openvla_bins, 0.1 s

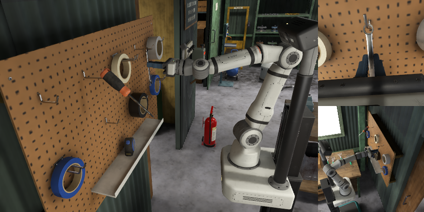R -38 -187 1044, -96 -13 24, 28 -40 87, 12. Camera 641, -4 -90 -44

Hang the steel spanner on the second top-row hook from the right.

127 128 128 127 127 129 79
